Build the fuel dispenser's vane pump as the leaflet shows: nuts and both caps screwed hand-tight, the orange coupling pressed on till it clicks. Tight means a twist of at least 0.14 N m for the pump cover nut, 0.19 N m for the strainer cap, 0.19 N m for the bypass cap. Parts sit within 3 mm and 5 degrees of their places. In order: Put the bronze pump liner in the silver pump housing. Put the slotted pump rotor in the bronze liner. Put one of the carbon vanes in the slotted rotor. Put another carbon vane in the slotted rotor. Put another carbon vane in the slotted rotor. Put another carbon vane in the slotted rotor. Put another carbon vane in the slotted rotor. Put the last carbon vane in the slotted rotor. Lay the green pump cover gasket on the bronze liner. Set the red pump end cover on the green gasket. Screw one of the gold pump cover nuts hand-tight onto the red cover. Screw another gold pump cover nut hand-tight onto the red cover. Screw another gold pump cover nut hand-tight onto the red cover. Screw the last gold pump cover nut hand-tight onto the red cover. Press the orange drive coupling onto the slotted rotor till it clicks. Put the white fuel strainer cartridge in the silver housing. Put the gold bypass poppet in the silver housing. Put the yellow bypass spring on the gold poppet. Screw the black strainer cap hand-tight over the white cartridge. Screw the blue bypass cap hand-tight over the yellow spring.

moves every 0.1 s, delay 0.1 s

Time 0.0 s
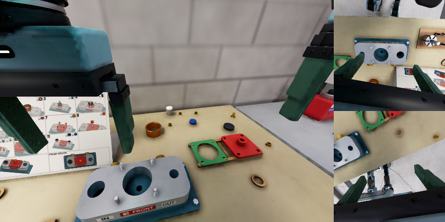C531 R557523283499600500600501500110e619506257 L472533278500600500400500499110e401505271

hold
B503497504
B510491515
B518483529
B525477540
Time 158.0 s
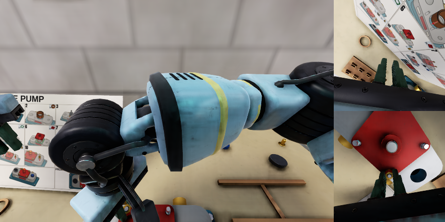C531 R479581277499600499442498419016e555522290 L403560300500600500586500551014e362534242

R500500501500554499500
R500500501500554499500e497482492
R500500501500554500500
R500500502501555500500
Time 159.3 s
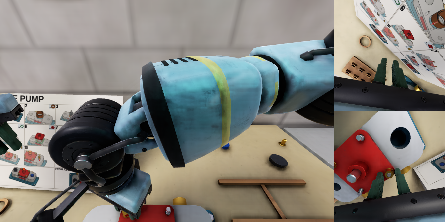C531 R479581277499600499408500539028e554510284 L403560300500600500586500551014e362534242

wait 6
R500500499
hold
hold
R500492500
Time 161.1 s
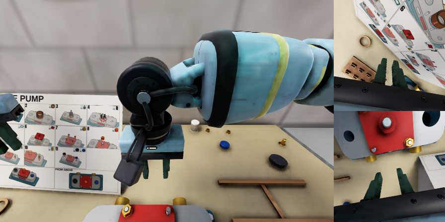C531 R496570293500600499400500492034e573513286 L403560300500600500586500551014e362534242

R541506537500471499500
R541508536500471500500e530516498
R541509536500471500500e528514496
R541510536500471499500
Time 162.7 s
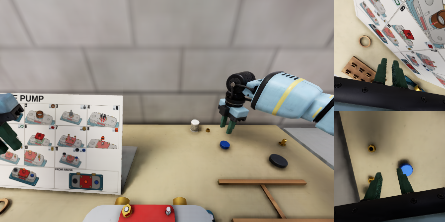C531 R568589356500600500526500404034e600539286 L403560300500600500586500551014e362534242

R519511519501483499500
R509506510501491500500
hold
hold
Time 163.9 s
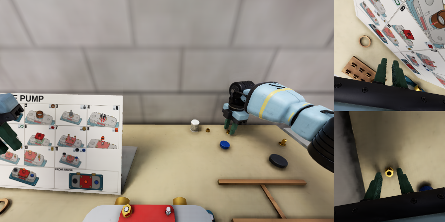C531 R578601366501600500516500401034e590546290 L403560300500600500586500551014e362534242

R500500500500500500500
hold
hold
hold
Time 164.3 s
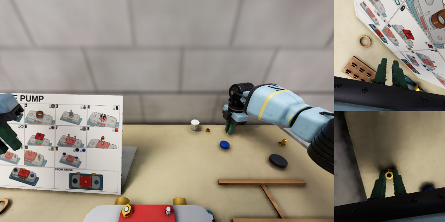C531 R578602366501600500514500401017e591546290 L403560300500600500586500551014e362534242

hold
R496490495500494500500
R491480490500487500500
R482477480500479500500e522484489
R474480470499472500500e525485487
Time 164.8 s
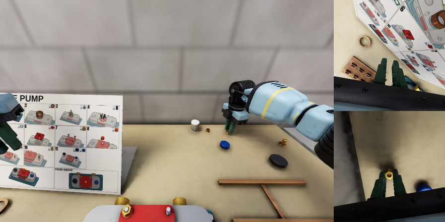C531 R576598364501600500523500403016e594544289 L403560300500600500586500551014e362534242

R469483464499468501500e523487488
R468485463499467501500e517490491
R467486463499467500500e512492493
R467488463499467500500
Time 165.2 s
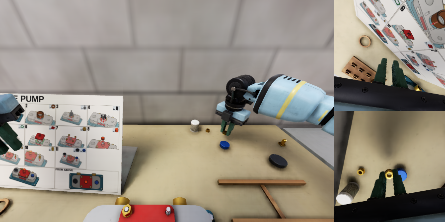C531 R564590350500600501565501424016e604538284 L403561300500600500586500551014e362534242

R466488462499466500500
R466488462498466500500
R466489462498467500500
R466489463499467501500
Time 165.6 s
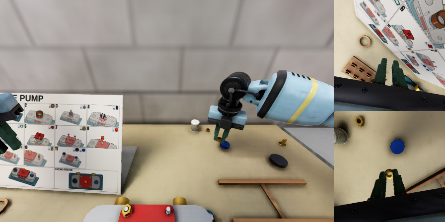C531 R549584333500600501594500465016e607536282 L403560300500600500586500551014e362534242

R465490462499466501500
R465490461499467500500
R466491462499467500500e486492506
R466491462499467500500
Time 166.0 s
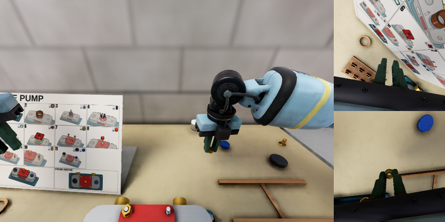C531 R535579316500600501599500515016e604534283 L403560300500600500586500551014e362534242

R466491462499467500500
R467492462499467500500
R467493463499467500500
R467493462499468500500e472494509
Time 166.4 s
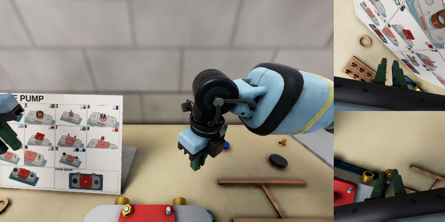C531 R520576299500600500579500562016e595531287 L403560300500600500586500551014e362534242

R467494463499468500500e469492508
R469496465499470500500
R475498472499476501500
R483501480499483501500
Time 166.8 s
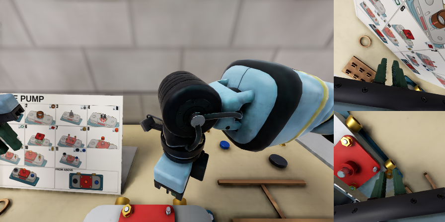C531 R506573283500600499540501591016e581529290 L403560300500600500586500551014e362534242

R491501489500491500500
R497500497500497500500
hold
hold
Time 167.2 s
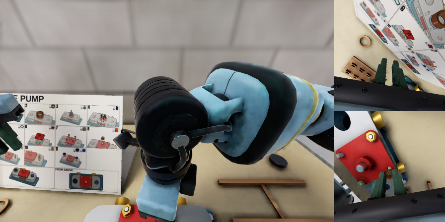C531 R501573277500600499525501597016e576529291 L403561300500600500586500551014e362534242

R502506500500501500500
R503512499501501500500
R503513500501501501500
R501510500
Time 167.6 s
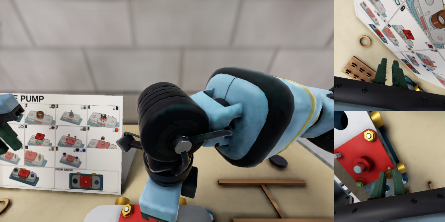C531 R502576277500600499525501597016e577531292 L403560300500600500586500551014e362534242

R500509500
R500509500
R500506500
hold
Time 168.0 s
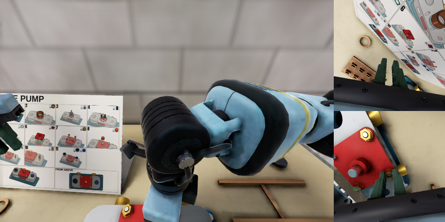C531 R502580277499600499526501597016e577533292 L403560300500600500586500551014e362534242

hold
R500504500500523499500e500494499
R500504500500546499500e501489498
R501504501500553500500e502489497
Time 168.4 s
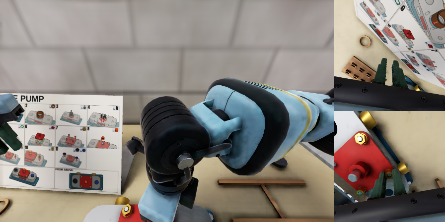C531 R502580277499600500548501588016e577532292 L403560300500600500586500551014e362534242

R501504501499554500500e502490497
R501504501499554500500e502490497
R501504501500555500500e501487496
R501504501500555500500e500488496
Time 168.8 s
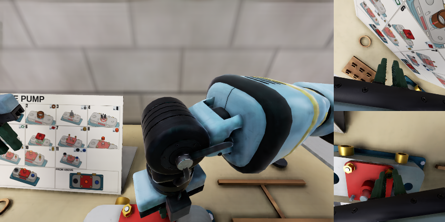C531 R502580277499600499597501525016e578527291 L403561300500600500586500551014e362534242

R501503501499555500500e500489496
R501503501499555500500
R501503501500554499500
R502503501500555499500e499485494
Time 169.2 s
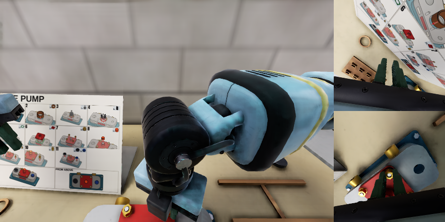C531 R501580277499600499584501446016e578521289 L403560300500600500586500551014e362534242

R502503501500555500500
R502503501500555500500e499484493
R502503501500555499500
R502503501500555499500
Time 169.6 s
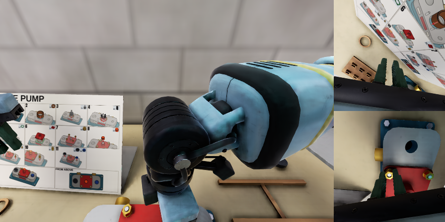C531 R501580277499600499517500402016e578514286 L403560300500600500586500551014e362534242

R502503501500554499500e498483492
R502503501499555499500
R502503501500554499500e496482490
R503503501500555499500
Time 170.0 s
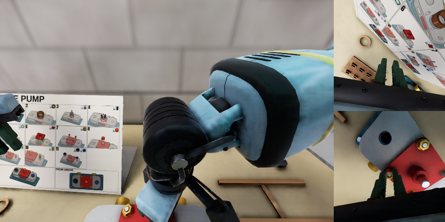C531 R501580277499600499440498420016e577507283 L403561300500600500586500551014e362534242

R503503501500555499500e494480488
R503503502500554499500
R503502502500554499500
R503502502500554499500
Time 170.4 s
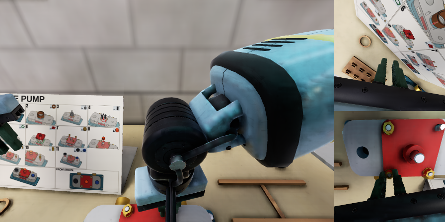C530 R501580277498600499401498489016e575499278 L403561300500600500586500551014e362534242

R503502502500553499500e496492494
R503502502499552499500e499501500
R503502502499551499500
R503502502500535499500
